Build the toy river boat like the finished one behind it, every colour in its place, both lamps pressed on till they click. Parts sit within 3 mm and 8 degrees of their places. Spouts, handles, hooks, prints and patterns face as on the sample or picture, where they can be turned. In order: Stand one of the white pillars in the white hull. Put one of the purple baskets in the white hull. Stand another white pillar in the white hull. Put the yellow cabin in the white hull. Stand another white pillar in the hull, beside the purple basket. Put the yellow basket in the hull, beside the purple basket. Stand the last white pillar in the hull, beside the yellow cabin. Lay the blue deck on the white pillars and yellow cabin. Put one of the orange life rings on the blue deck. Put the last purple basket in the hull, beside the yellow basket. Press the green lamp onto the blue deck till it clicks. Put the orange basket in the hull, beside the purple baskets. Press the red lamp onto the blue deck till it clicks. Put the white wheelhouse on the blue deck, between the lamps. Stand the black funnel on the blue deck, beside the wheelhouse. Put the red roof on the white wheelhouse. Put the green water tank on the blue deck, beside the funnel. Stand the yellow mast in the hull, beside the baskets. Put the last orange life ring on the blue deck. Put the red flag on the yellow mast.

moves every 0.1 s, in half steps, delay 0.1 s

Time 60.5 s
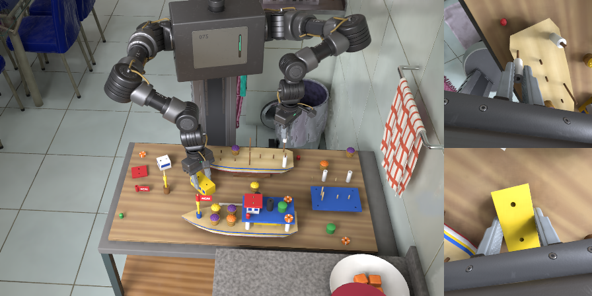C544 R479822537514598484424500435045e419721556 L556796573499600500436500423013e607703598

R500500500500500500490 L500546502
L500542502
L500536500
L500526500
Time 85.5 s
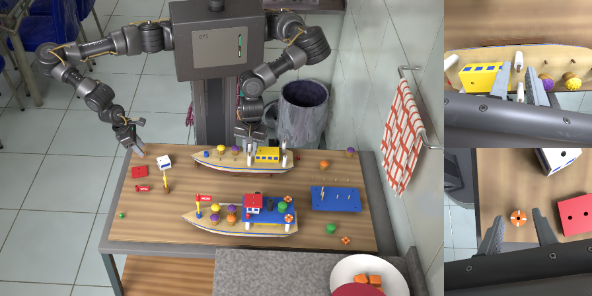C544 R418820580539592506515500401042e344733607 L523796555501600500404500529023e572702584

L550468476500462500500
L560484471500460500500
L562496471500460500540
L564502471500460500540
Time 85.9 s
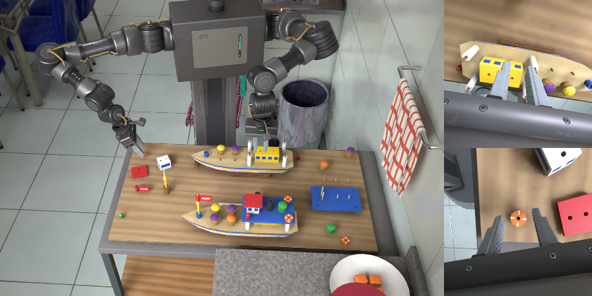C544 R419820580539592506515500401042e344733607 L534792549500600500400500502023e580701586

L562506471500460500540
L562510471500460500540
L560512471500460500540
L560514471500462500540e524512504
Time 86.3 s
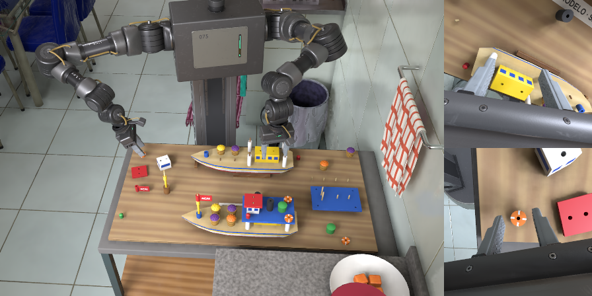C544 R419820580539592506515500401042e344733607 L547794544500600501403500475081e587705586

L560516471500460498529
L560516471498460498500
L560518471498460500500
L562520471500460500500
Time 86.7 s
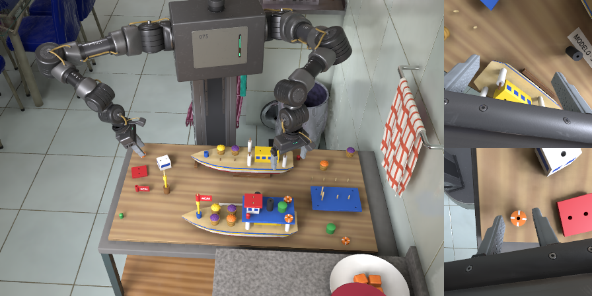C544 R418820580539592506515500401042e344733607 L559797538500600500414500449110e591708587

L560522473500460500500
L558522472500462500500
L558522472498462500500
L560522471498460498500
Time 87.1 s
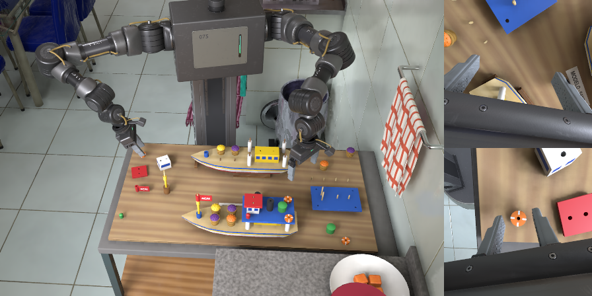C544 R419820580539592506515500401042e344733607 L569801533500600500428500430110e593712587

L560524473500460498500
L558524474500460500500
L556526474500460500500
L556528474500460500500
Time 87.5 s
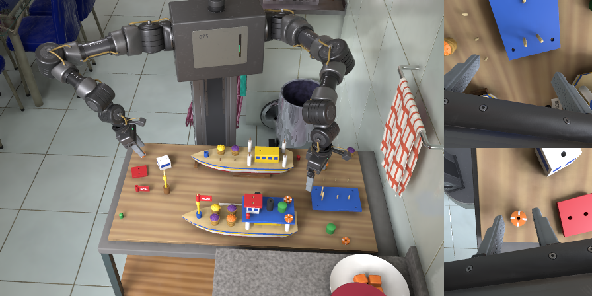C544 R419820580539592506515500401042e344733607 L582806527500600500454500411110e594720585

L554530474500460500500
L554530474498462498500
L548530474498464498500
L543530479500468500500
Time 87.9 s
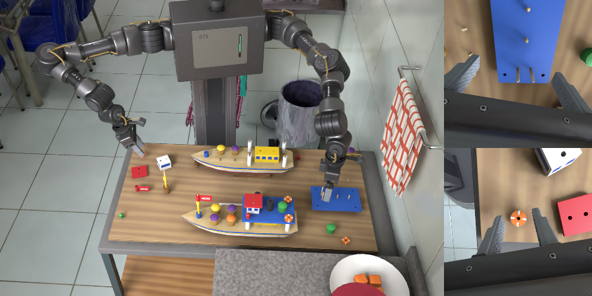C544 R419820580539592506515500401042e344733607 L592812522500600500476500403110e591726583

L531528484500474500500
L519522491500482498500
L510514495500488498500
hold
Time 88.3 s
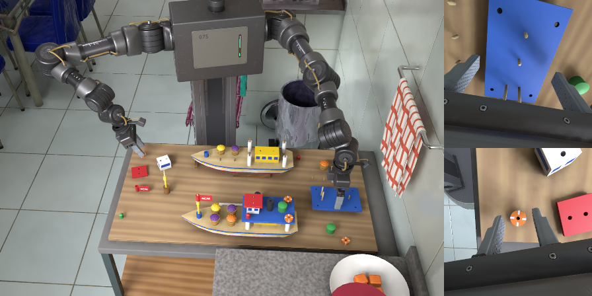C544 R418820580539592506515500401042e344733607 L598817519500600501493501400110e583735580

hold
hold
L500518500
L502534500
L502540502
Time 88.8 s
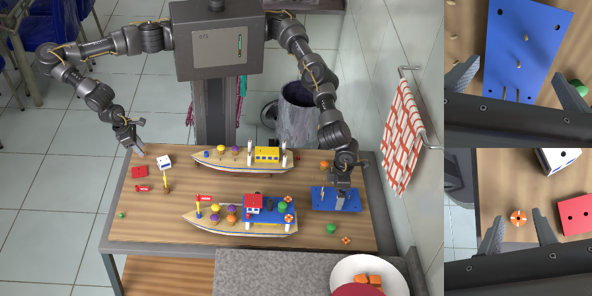C544 R418820580539592506515500401042e344733607 L598819519500600500494500400110e581739579

L502528500
L500516500
hold
hold
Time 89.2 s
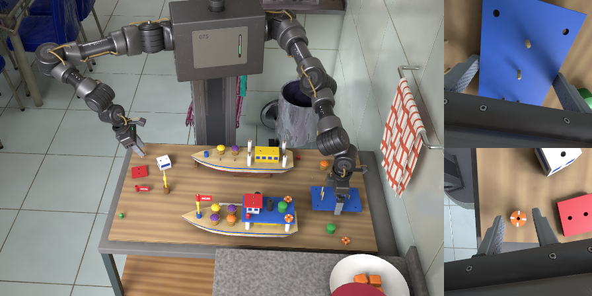C544 R419820580539592506515500401042e344733607 L598824519500600500494500400110e580742579

L500498500498500500460
L500498500498500500460
L502498500500500500460
L500500502502500500460
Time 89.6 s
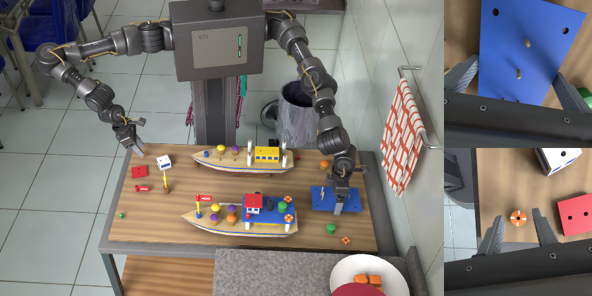C544 R419820580539592506515500401042e344733607 L598824519500600499494499400103e581741580

L498500500500500500490
L500500500500500500490
L502500500500500500490
hold
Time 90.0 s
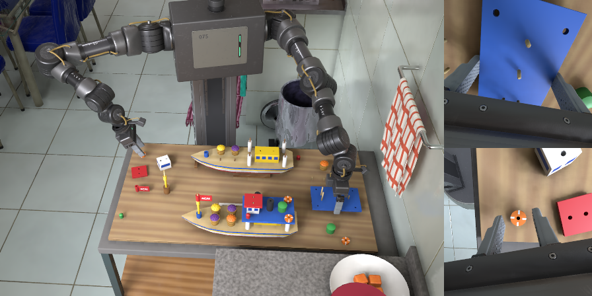C544 R419820580539592506515500401042e344733607 L598824519500600500494500400103e581742579

hold
hold
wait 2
L498478502
L494452504
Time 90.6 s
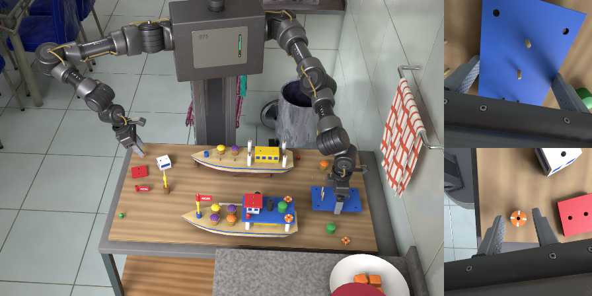C544 R419820580539592506515500401042e344733607 L598823519500600500494500400103e581741580

L483424515e551424516
L464416531e568414527
L445412542e577406536
L428424553e563414539
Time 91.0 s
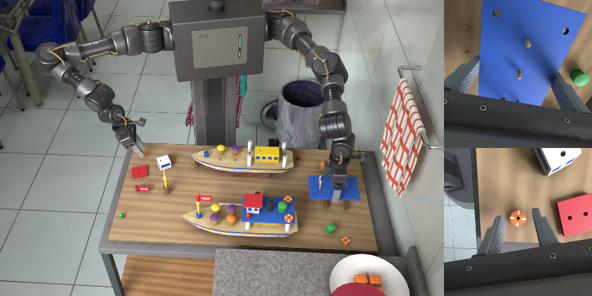C544 R419820580539592506515500401042e344733607 L593810523501600500494500400103e590729582

L416440562e545418537
L409454569e528434530
L405466573e512442523
L407474573e501452516
